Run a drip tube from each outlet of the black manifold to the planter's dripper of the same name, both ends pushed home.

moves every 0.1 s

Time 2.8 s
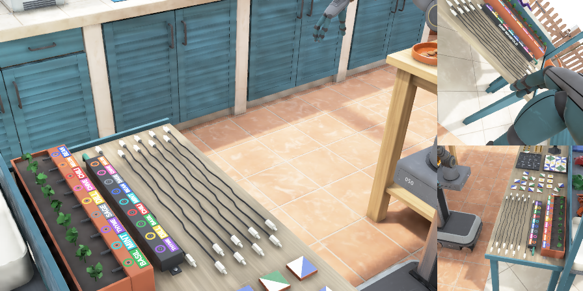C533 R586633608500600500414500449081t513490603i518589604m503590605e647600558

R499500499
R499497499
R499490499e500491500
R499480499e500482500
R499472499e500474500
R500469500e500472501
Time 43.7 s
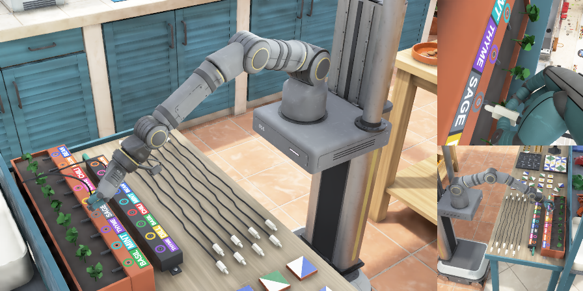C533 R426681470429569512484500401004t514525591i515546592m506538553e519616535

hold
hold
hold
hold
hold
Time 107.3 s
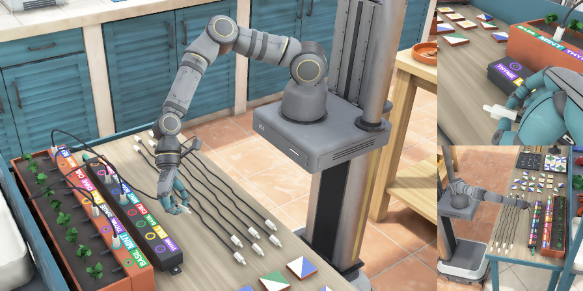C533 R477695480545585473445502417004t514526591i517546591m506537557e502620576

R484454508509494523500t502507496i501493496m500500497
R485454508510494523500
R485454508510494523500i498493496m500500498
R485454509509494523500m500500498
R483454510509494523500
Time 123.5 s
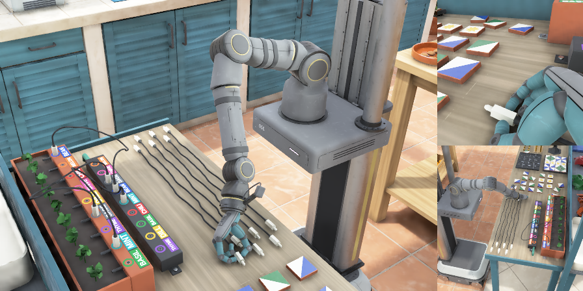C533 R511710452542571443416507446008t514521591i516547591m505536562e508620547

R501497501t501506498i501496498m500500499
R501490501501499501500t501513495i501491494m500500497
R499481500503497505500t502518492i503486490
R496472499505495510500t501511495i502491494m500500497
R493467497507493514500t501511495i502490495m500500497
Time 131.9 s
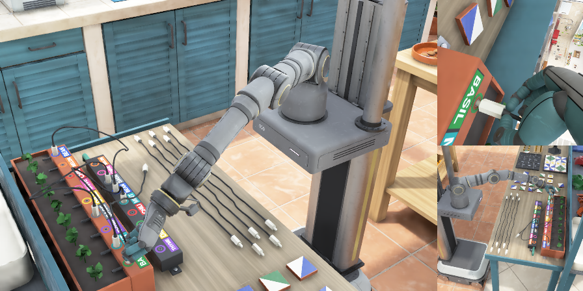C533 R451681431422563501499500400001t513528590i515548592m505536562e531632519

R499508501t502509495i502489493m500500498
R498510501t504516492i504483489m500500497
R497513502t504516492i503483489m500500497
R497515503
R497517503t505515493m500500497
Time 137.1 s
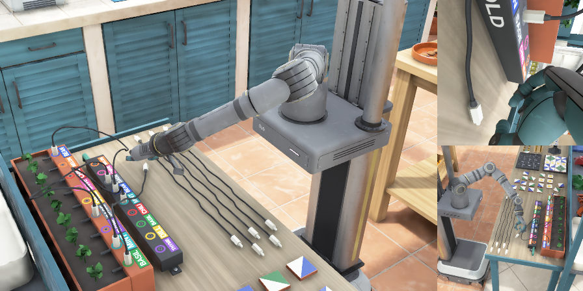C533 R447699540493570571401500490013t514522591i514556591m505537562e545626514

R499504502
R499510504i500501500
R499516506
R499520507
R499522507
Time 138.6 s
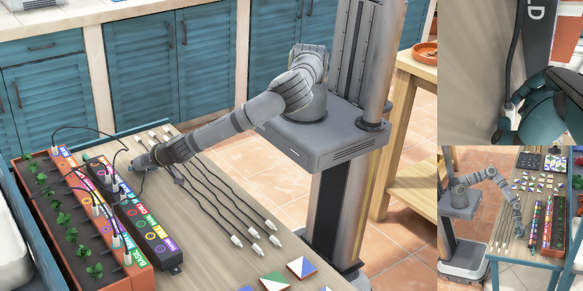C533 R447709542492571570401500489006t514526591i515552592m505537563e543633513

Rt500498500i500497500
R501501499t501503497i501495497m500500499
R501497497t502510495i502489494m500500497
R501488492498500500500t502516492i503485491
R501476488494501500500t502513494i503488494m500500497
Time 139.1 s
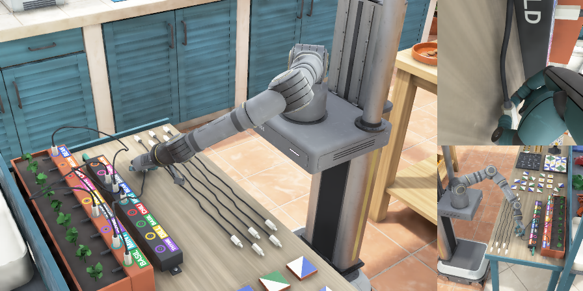C533 R447708541492572569401500489002t515528590i516549590m506537560e543632513

R501465483488502500500t501509496i502492496m500500497
R501457480482502500500t500506498i501494498
R501452479478502500500m500500497
R501449479476503500500
R502448479475503500500m500500497
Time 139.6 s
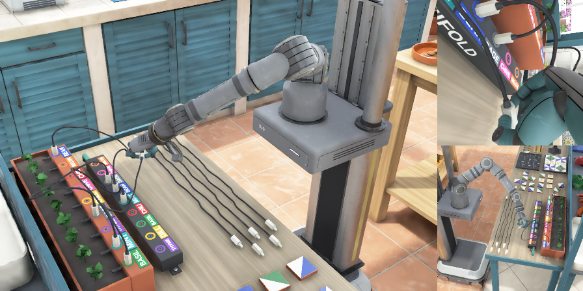C533 R448690532494587548400497492003t515528590i515549591m506537556e545613519

R502448479475503500500
R502448478474503500500
R502449477474503500500m500501498
R502453472474503500500
R503459466474503501500
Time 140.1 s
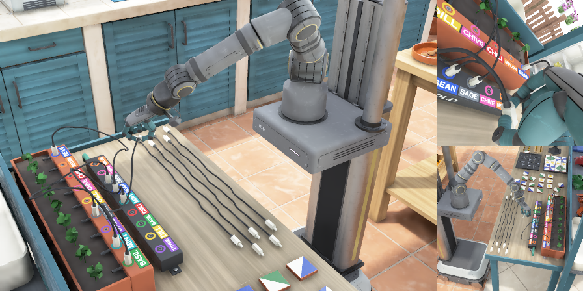C533 R449671521494599515400495498003t515528590i515549591m506538553e547594532

R504468459475503501500
R504477453475503501500
R504487448474503500500
R505493446474503500500
R505497445474503500500t501508496i502492496
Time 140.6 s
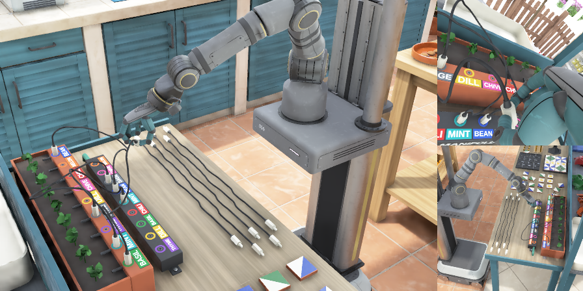C533 R450663500493598480400494504003t515528590i515549591m506538553e547589538

R505498445474503500500t501509495i502490495
R505502446474503500500t501511494i502489494
R505507447474503501500t501513493i502488492
R504519453474502501500t501514492i502487491
R503533463474503501500t501515492i503486491
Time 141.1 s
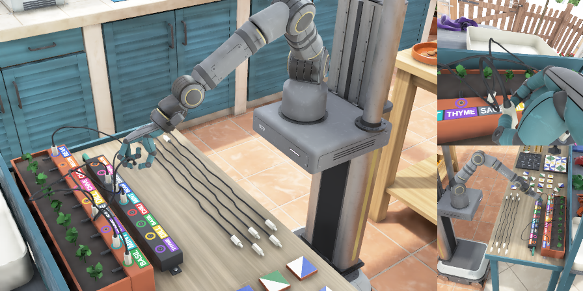C533 R452666477491584447401496510002t515528590i516549591m506538553e544591537

R501545476475503500500
R501551488475503500500
R501550495476502501500
R501545498478502501500
R501539499483501501500
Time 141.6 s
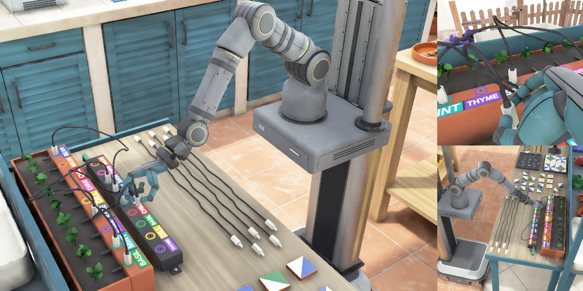C533 R453685472488564424401499515002t514529590i516549591m506538553e522600545

R501531500
R500522500495500500500t502510495i502489494
R500512501t501506497i501493496m500500499
Rt501505498i501494497
hold
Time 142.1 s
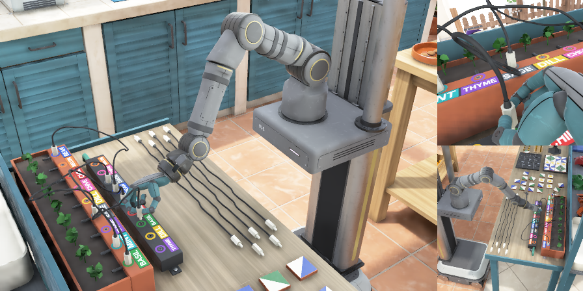C533 R453692472488559420401500515003t514528590i515549591m506538552e515607547

Rt501506497
hold
hold
hold
hold
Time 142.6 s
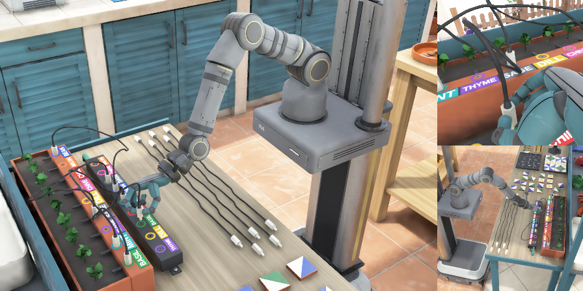C533 R453692472488559420401500515003t515527590i516549591m506538552e515607547

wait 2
R500503500501500500500
R500507500502500501500
R500509500
R499508500502500501500
R499507500
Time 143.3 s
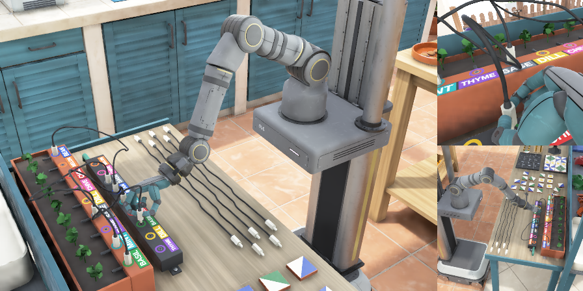C533 R453695472487560421401499515003t515527590i516549591m506538552e515608546

R500507500
R500507501
R500508501
R501509501t500507497i501493497m500500501
R501511500t500509496i502492496
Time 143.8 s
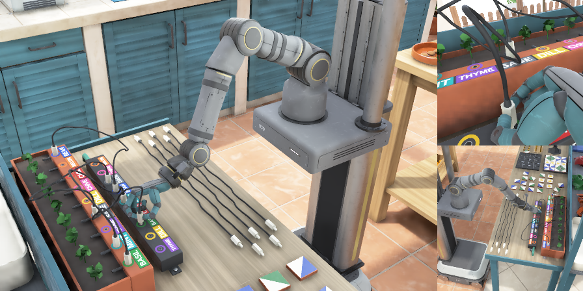C533 R453697472487560421401498515003t516528589i516549591m506538552e514610545

Rt500510496i502490495
R501507500t500512495i502489493
Rt500513494i501487492
Rt500514493i501486491
hold
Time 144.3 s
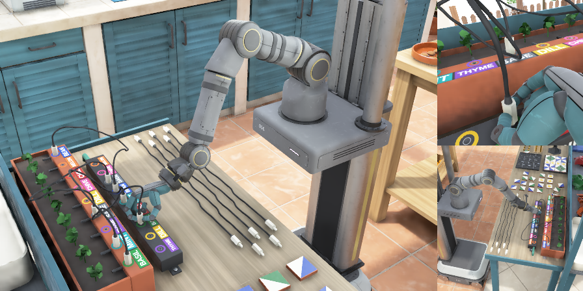C533 R453698472487560421401498515002t516529589i515549591m506538553e514611544

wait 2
Rt499507497i501492496
R501502500t499500500i500499500
Rt500499500i500501500
R501500500t500498500i500502500
R500494501500500499500t500498500i500502500
R499487501t500497501i500502500
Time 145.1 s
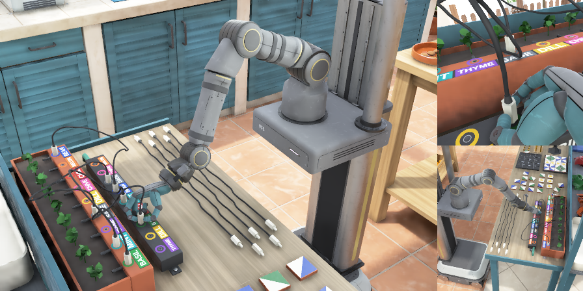C533 R453698472487561422401498515006t516527589i515551591m506538553e514611544

R499483502499501499500t500498500
R499483502
R499487501500501499500
R499492501i500501500
R500496500500500499500t499500501i499502500m500499504
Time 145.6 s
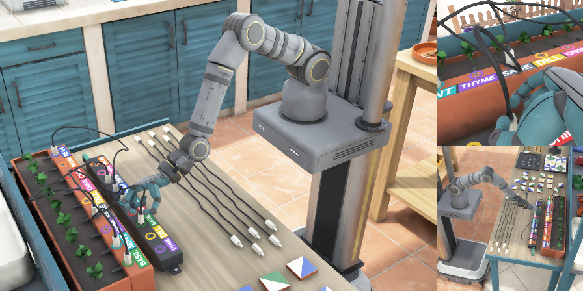C533 R453693472487561422401500516008t516525589i515553592m506538553e516607546

Rm500498506
Rm500499507
Rm500500505
Rm500501504
hold
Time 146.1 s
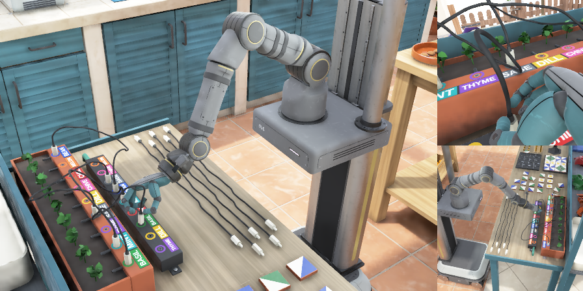C533 R453692472487561421401500516009t515525590i514555592m506536561e516606546

R500500501t500505500i501495500
R500500502
R501501503i501495500
Ri500496500
R500502501
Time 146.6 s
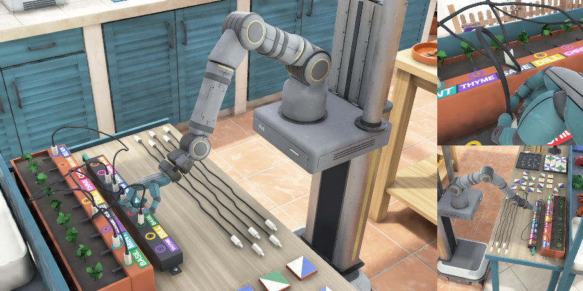C533 R453693473487561421401500516002t515529590i515549592m506537562e516606546

R499503500t499502500
R499505500t500500499i501497498
R499507499t500506497i501492496m500500498
R499510499t501512493i503487492m500500497
R500512498t501515492i503486492
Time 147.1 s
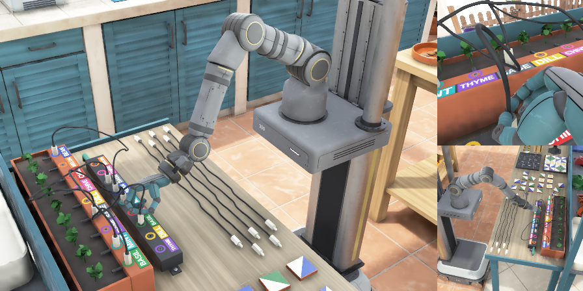C533 R453693472487560421401499516000t516530589i516546590m506537560e516607546

R501514498m500500497
R502516498t501513494
R502518498t500511495i502489494m500500497
R502519499
R501518499m500500497
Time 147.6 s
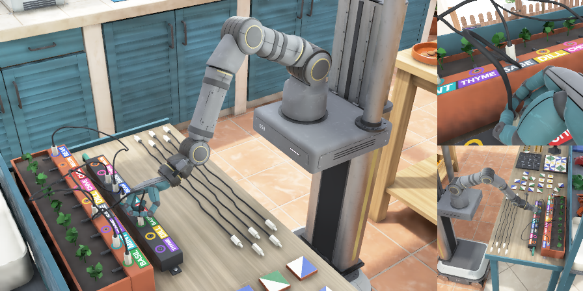C533 R453695471486560421401499516000t516532587i517544589m506537557e515609545

Rt500510496
Rt500511496m500500498
Rt500512495i502488494m500500498
Rt500513495m500501498
Ri502487493
R502514502
R501508501t500508497i501493497m500499502
R500501501t498497502i499504501m500498506
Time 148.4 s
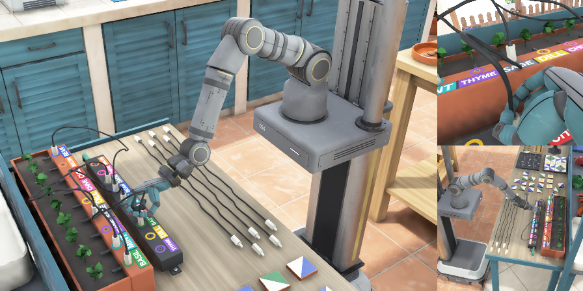C533 R453695471486560421401499516000t516532587i517544588m506538553e515609545

R500495506t498490503i498512503m500499506
R501489513t498495503i498508503m500499506
R502479520t498490503i498513503m499500505
R504468525500500500500t498489502i498512501
R504458527504499501500t498486501i498515500
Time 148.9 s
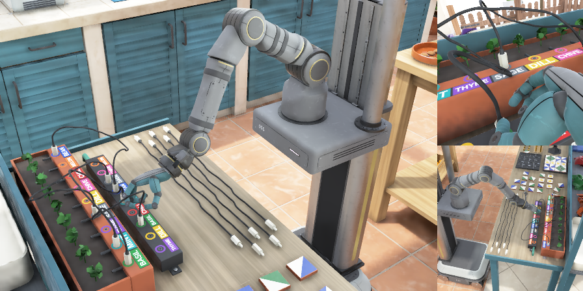C533 R453690476487561422401500516014t514521591i514559592m505536562e517603549

R504450528509497502500t499484505i499516505
R503446529514496503500t499488505
R502447531518494503500t500492504i500506504
R500453537521494504500
R496461543522493504500
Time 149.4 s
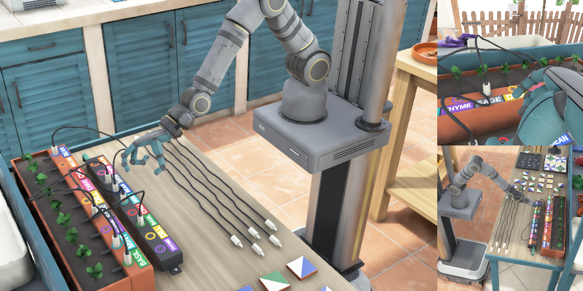C533 R455670489489574433401494510038t513504596i513575597m505536562e531587557

R493473550523493504500
R490484555523493504500
R488494558524493504500
R488499558524493504500
R488503558524493504500
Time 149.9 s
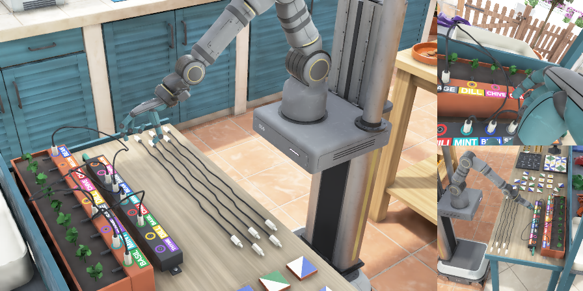C533 R451664511489591459401486497039t513504596i513575597m505536562e539581563

R487504558523493504500
R487504558523493504500
R487504558523492505500
R487504558523493505500
R487505558524493505500
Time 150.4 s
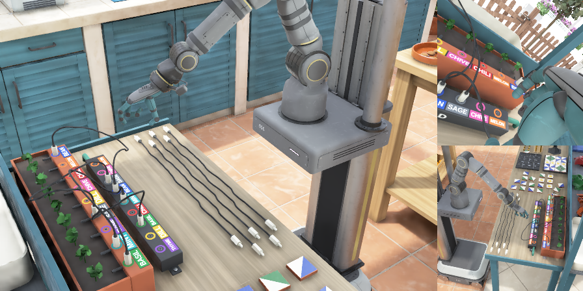C533 R446666535485598489403483481039t513504596i513575597m505536562e540580567

R487505558524493504500
R488507557524493504500
R488511556523493504500
R489518554523493504500t500503497i500497497
R489528550523493504500t500508494i500492494
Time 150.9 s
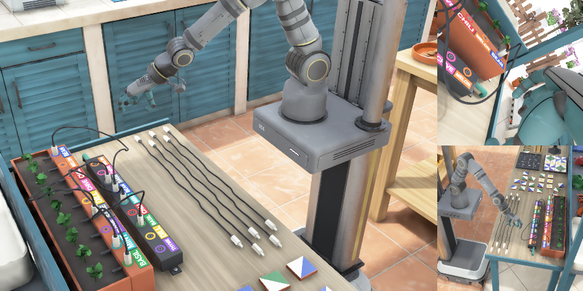C533 R441669559479596519407486467038t513505596i513574597m505536562e538581567

R491537545524493504500t501512495i501488495
R492545537524493505500t501510496i501489497
R494550530524493505500i501495499
R495550523523493505500i500495500
R496547519522493505500t500501500i500496500
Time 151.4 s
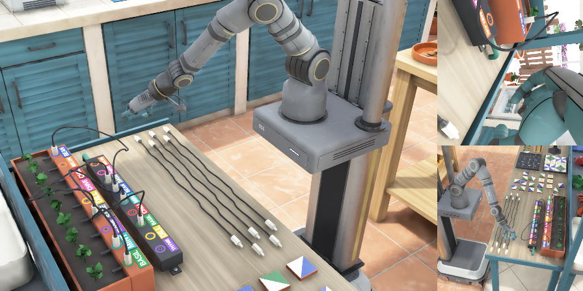C533 R438687575471584546411494455019t514517590i514561591m505536562e527592551

R497539514520494505500
R498531511517495504500t500502500
R499519507t500501500i500498500
R500510504506498501500t500508498i501492497m501500498
Rt500502500i500499500m501500500
